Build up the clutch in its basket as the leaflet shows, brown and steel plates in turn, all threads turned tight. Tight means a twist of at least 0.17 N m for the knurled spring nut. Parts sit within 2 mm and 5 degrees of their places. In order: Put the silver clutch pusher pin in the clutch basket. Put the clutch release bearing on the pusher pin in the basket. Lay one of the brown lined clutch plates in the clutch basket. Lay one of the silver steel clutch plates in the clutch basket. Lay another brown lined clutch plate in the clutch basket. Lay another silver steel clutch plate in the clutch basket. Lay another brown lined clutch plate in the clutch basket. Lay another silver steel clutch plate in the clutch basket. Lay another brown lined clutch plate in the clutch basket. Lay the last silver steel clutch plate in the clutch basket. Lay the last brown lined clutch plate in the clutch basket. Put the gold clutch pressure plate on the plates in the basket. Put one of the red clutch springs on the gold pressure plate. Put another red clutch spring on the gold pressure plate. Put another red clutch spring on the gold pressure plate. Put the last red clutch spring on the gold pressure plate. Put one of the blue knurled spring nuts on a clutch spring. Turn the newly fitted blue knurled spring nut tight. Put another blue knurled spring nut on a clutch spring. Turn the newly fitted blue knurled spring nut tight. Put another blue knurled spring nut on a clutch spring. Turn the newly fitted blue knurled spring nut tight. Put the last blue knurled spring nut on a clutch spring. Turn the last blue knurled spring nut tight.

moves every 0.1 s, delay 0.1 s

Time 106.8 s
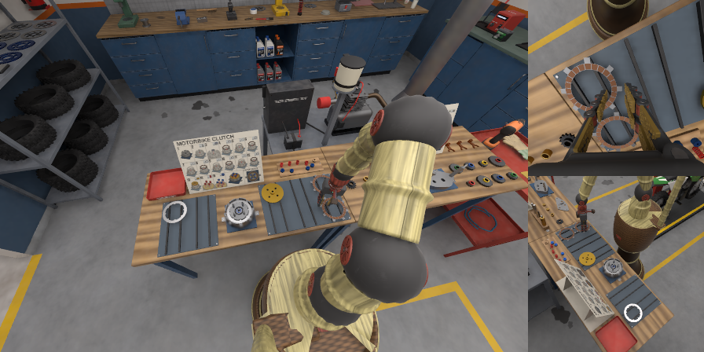C556 R574721356500600500402500520036e560558310

hold
hold
R499498500
R498498499
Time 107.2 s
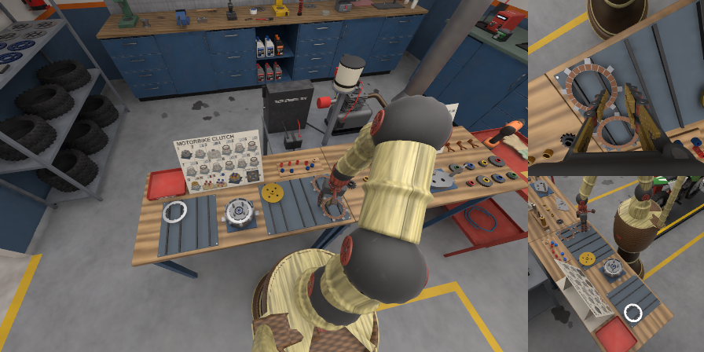C556 R574721356500600500402500520036e560558310

hold
hold
hold
R499508500
